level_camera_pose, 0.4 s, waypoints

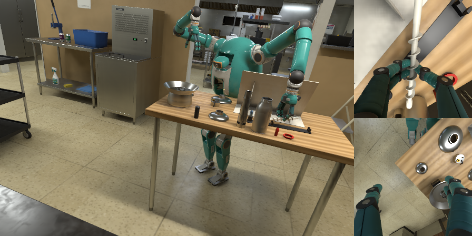R 125 159 1684, 0 100 0, 53 -1 -85, 126, tips 0 -75 146, 12 74 147, -12 74 147. L 652 439 1159, -1 100 -1, 36 0 -93, 6, tips 0 11 146, 12 -12 147, -12 -13 146. Base. Camera 1336, 4 40 92, 99 -10 0
R531540671500600500553499415126t500500500i500500500m500500500 L663610540499600499536500407006t500500500i500500500m500500500 B500500500

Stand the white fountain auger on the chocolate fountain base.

L663597537500600500529500404000t500486494i500512495m500509497
